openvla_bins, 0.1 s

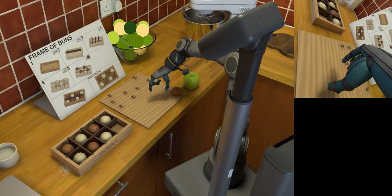R 50 -40 1373, -1 77 63, -99 7 -10, 37, tips 12 5 105, 13 73 106, 5 36 62. Base. Camera 927, 0 -77 -63

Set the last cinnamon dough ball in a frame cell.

142 122 136 128 128 128 118 128 128 128 128 128 128 128 128 128 128 128 128
